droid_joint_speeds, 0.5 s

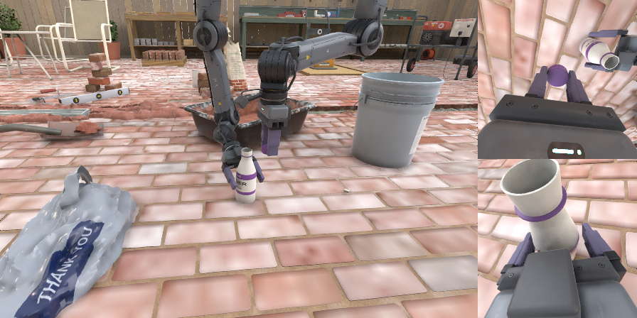R joints -5 7 -81 24 44 30 46, 200 -83 78, 67 56 -49, 64 -77 0, 94. L joints -4 -1 -49 87 41 -84 124, 293 -9 247, 0 0 -100, -90 -44 0, 39. Torso joints 15. Base. Camera 944 49 522, -88 -19 -43, -22 98 1

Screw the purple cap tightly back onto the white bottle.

[0.00, 0.03, -0.04, 0.06, 0.00, -0.05, 0.02, 0.43, -0.32, -0.06, 0.00, 0.12, -0.04, 0.36, -0.01, 0.69, 0.000, 0.000, 0.000, 0.000]
